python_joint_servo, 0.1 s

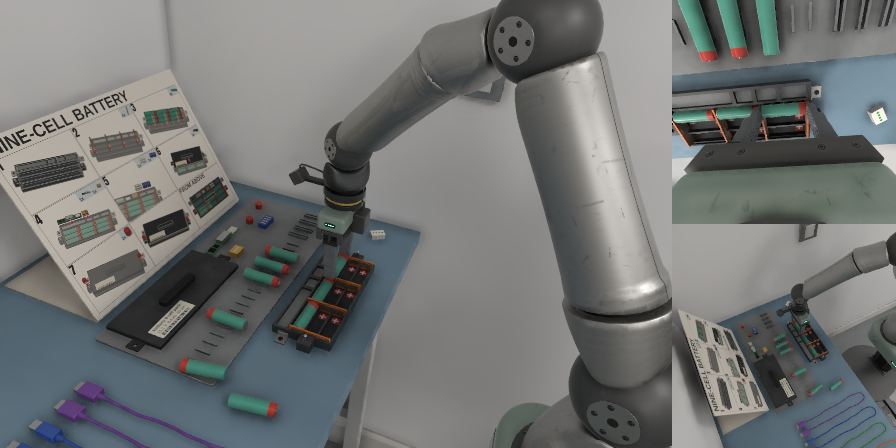R joints 21 26 -11 110 7 44 -35, 456 -236 833, 0 0 -100, 0 -100 0, 64. Torso joints 410. Camera 229 459 1379, 27 -80 -54, -93 -37 8
arm.servo_j([0.365, 0.453, -0.185, 1.919, 0.116, 0.776, -0.611])
arm.gripper.move(0.064)
torso.move(0.410)

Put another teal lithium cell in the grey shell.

arm.servo_j([0.372, 0.456, -0.181, 1.915, 0.122, 0.782, -0.618])
arm.gripper.move(0.079)
